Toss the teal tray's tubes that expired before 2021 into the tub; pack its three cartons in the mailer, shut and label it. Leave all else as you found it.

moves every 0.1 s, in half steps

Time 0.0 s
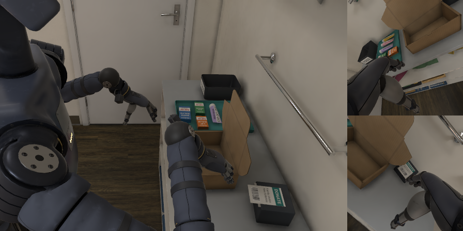C536 R533657389500600500596500529096t515488623i521606624m504606625r487607622l472604602e515628303 L477670472500600500404500471096t515512623i521394624m504394625r487393622l472396602e381654480

hold
R500498500 L500502500
Re503504501 L500508500e500508500
Re504508502 L500514500e500516500
Re506514506 L500520500e500522500
Re509516506 L500526500e501528502
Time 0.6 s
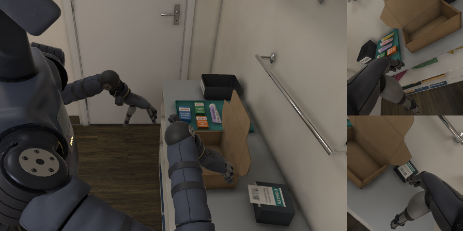C536 R533657389500600500596500529096t515488623i521606624m504606625r487607622l472604602e515630304 L477673472500600500404500471096t515512623i521394624m504394625r487393622l472396602e381657479

Re510518508 L500532500e501534502
Re510520508 L500536500e500536500
Re511520510 L500538500e500538500
Re511520510 L500540500e500540500
Re511522510 L500538500e500540500
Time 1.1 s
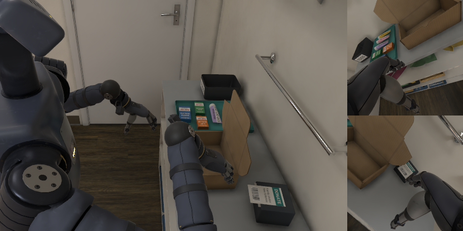C536 R533657389500600500596500529096t515488623i521606624m504606625r487607622l472604602e518635306 L477684472500600500404500471096t515512623i521394624m504394625r487393622l472396602e381667479

Re511520510 L500538500e500540500
Re511520510 L500536500e501538502
Re508518509 L500532500e501534502
R500500500e507514507 L500526500e500528500
Re506510506 L499520498e500520500
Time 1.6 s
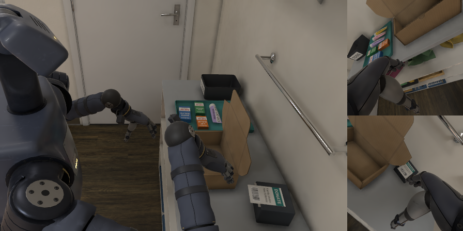C536 R533657389500600500596500529096t515488623i521606624m504606625r487607622l472604602e521640308 L477693473500600500404500471096t515512623i521394624m504394625r487393622l472396602e381676480

R500502500 L499514498e498514501
L500508500e500508500
hold
hold
hold
B500500502
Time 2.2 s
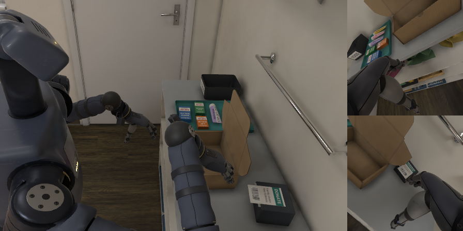C536 R533657389500600500596500529096t515488623i521606624m504606625r487607622l472604602e521641309 L477695472500600500404500471096t515512623i521394624m504394625r487393622l472396602e381678480

B500500508
B500500516
B500500524
L498502501 B500500531
B500500538
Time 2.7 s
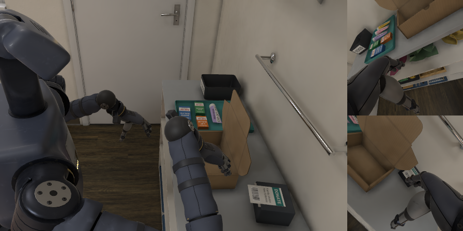C536 R532657398500600500594500535096t515488623i521606624m504606625r487607622l472604602e525641317 L470695477500600500406500465096t515512623i521394624m504394625r487393622l472396602e374678477

R498500501 L498500501 B500500544
B500500551
L498500501 B500500557
B500500563
B500500567
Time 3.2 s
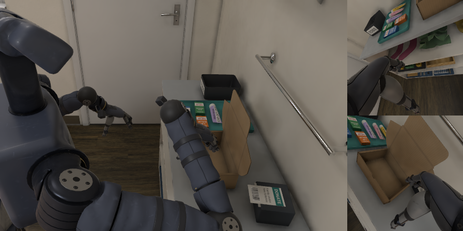C536 R525657421500600500585500553096t515488623i521606624m504606625r487607622l472604602e535641341 L448695486500600500415500447096t515512623i521394624m504394625r487393622l472396602e354678468

R499500503 B500500571
B500500575
B500500579
L498500501 B500500581
B500500582
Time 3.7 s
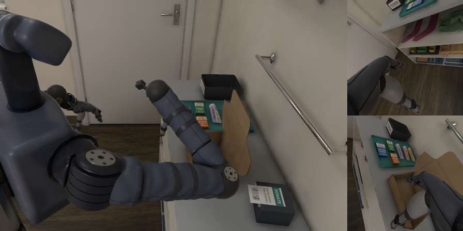C536 R507657452500600500566500575096t515488623i521606624m504606625r487607622l472604602e540641378 L415695493500600500434500425096t515512623i521394624m504394625r487393622l472396602e330678447

B500500583
B500500584
B500500583
B500500582
B500500580
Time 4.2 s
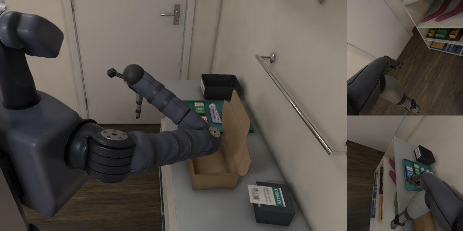C536 R479657478500600500539500592096t515488623i521606624m504606625r487607622l472604602e533641417 L379695488500600500460500408096t515512623i521394624m504394625r487393622l472396602e312678418

B500500577
B500500573
B500500570
B500500565
B500500560
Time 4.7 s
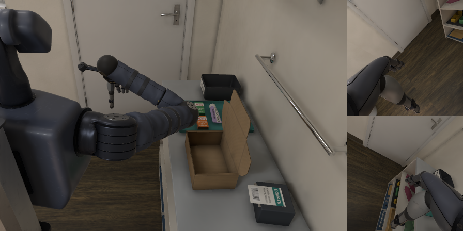C536 R448657493500600500513500599096t515488623i521606624m504606625r487607622l472604602e517641449 L349695475500600500487500401096t515512623i521394624m504394625r487393622l472396602e304678390

R502500499 L502500499 B500500554
B500500548
B500500541
R502498499 B500500534
L501498502 B500500526
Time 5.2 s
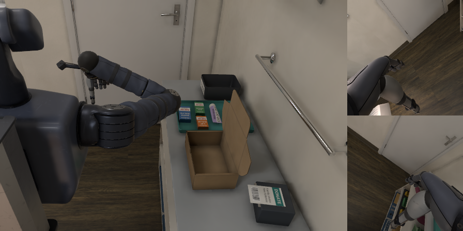C536 R428657497500600500496500600096t515488623i521606624m504606625r487607622l472604602e503641466 L333695463500600500504500400096t515512623i521394624m504394625r487393622l472396602e303678371

R503500501 B500500519
L503500501 B500500512
B501500505
R502500499 B506500500
B515500499
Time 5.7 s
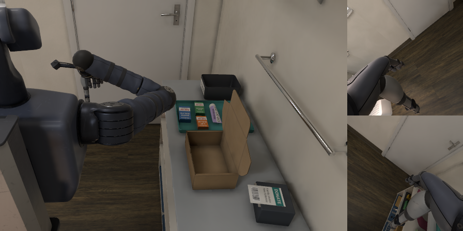C536 R423657498500600500492500600096t515488623i521606624m504606625r487607622l472604602e499641470 L330695460500600500508500400096t515512623i521394624m504394625r487393622l472396602e303678368

B526500499
B536500500
B545500500
B553500500
B559500500
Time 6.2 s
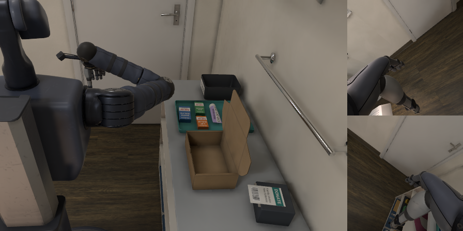C536 R421657519500600500492500600096t515488623i521606624m504606625r487607622l472604602e498641491 L328695481500600500508500400096t515512623i521394624m504394625r487393622l472396602e302678389

B563500500
B566500500
B567500500
B567500500
B565500500
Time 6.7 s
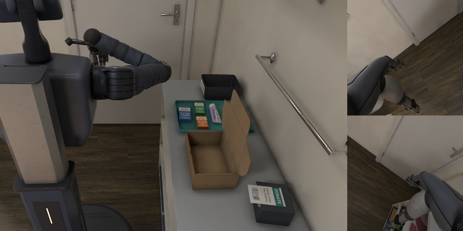C536 R418657555500600500492500600096t515488623i521606624m504606625r487607622l472604602e495641526 L325695517500600500508500400096t515512623i521394624m504394625r487393622l472396602e299678425

B561500501
B555500501
B548500500
B539500500
B530500500
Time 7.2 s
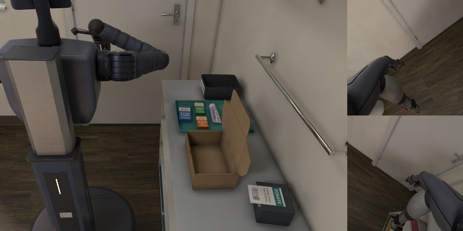C536 R416657584500600500491500600096t515488623i521606624m504606625r487607622l472604602e492641555 L323695546500600500508500400096t515512623i521394624m504394625r487393622l472396602e296678453

B521500500
B510500500
B502500498
B499500493
B500500485
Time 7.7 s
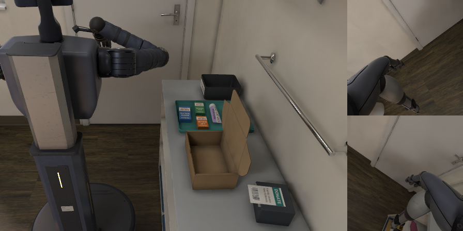C536 R416657589500600500492500600096t515488623i521606624m504606625r487607622l472604602e492641560 L323695551500600500508500400096t515512623i521394624m504394625r487393622l472396602e296678459

B500500477
R502502503 L502500503 B500500470
B500500464
L502498499 B500500458
B500500453
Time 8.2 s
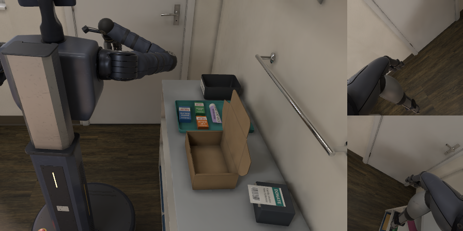C536 R431657586500600500504500600096t515488623i521606624m504606625r487607622l472604602e503641549 L334695560500600500496500400096t515512623i521394624m504394625r487393622l472396602e296678472

R503500501 B500500447
B500500441
B500500436
B500500432
B500500428
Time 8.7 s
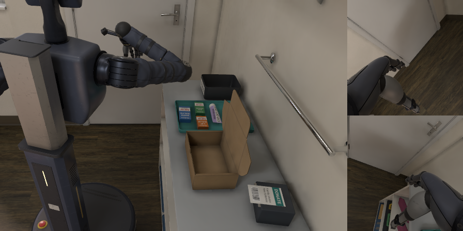C536 R458657577500600500527500596096t515488623i521606624m504606625r487607622l472604602e519641524 L357695574500600500473500404096t515512623i521394624m504394625r487393622l472396602e300678497

L501500502 B500500425
B500500422
B500500420
B500500418
B500500416
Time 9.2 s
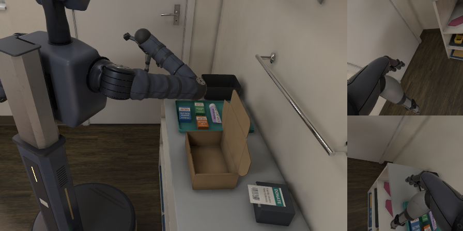C536 R488657557500600500554500584096t515488623i521606624m504606625r487607622l472604602e531641487 L391695583500600500446500416096t515512623i521394624m504394625r487393622l472396602e313679526

B500500415
R501500497 B500500416
B500500417
B500500418
B500500419
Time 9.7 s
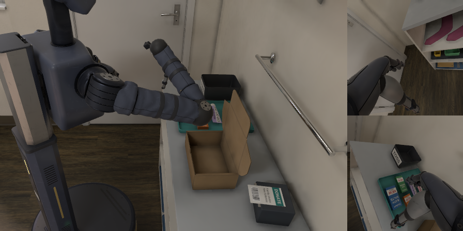C536 R512657525500600500578500563096t515488623i521606624m504606625r487607622l472604602e531641446 L428695581500600500422500437096t515512623i521394624m504394625r487393622l472396602e336679552

B500500421
B500500425
L499500498 B500500429
B500500432
B500500437
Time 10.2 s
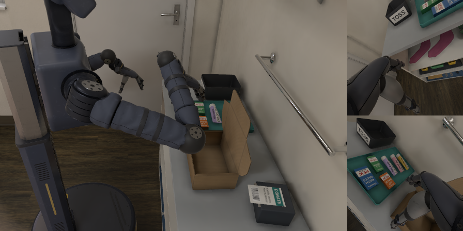C536 R524657493500600500592500539096t515488623i521606624m504606625r487607622l472604602e520641412 L458695570500600500408500461096t515512623i521394624m504394625r487393622l472396602e362679567

R499500503 B500500442
B500500447
B500500453
L498500501 B500500459
B500500466
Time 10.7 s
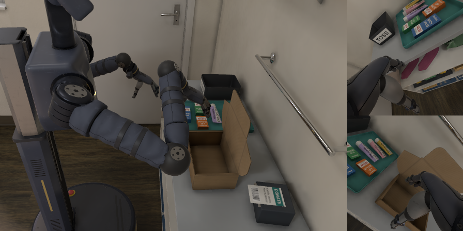C536 R526657470500600500598500521096t515488623i521606624m504606625r487607622l472604602e507641391 L477695557500600500402500480096t515512623i521394624m504394625r487393622l472396602e382679573

B500500472
B500500479
B500500486
R499498503 L498500501 B500500493
hold
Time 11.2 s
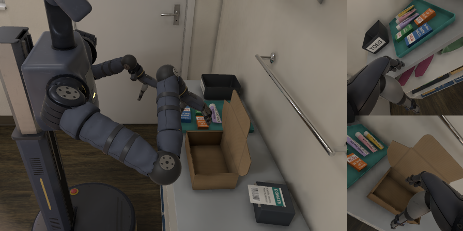C536 R526657461500600500599500513096t515488623i521606624m504606625r487607622l472604602e501641384 L483695552500600500401500487096t515512623i521394624m504394625r487393622l472396602e390678574

hold
hold
hold
L522498498497500499500t500495501i500504501m500505500r500505500l500503502
L550496497494500499500t500489501i500512501m500512500r500512500l500509505
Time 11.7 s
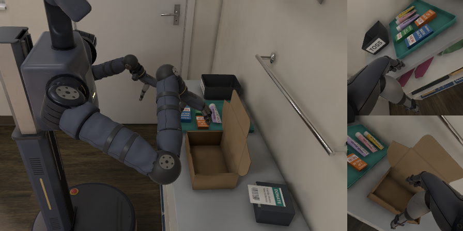C536 R526657461500600500599500513096t515488623i521606624m504606625r487607622l472604602e502641384 L486695552500600499401500487096t515509624i521397625m504397625r488396622l472397603e392679574

L578494496492502498500t500489501i500513501m500512500r500512500
L595492493490502499500t500487500i500512500m500512500r500512500l501509504
L603490492487502499500t500488500i500511500m500512500r500512500l501510503
L608488492486502497500t500488500i500511500m500512500r500512500l501510502
L609488489486502497500t500488500i500511500m500512500r500512500l500508501
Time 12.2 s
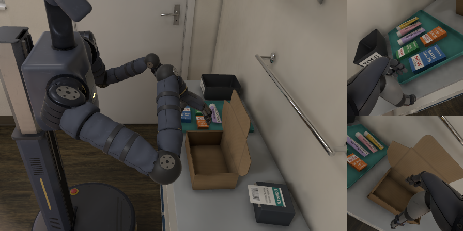C536 R526657461500600500599500514096t515488623i521606624m504606625r487607622l472604602e502641384 L513692550501599488401499489058t515490624i521417626m504417625r488416622l473414609e418682574

L609488486487502499500t500494500i500501500m500501500r500505500l500505500
L608486484487502499500t501482498i500508499m500503499r500504500l500506500
L609484482488502496500t500498500i500503500m500503500r500502500l500504500
L609484482488500496500t501489498i500509499m500507499
L607486483486500497500t499506500i500499500m500502500
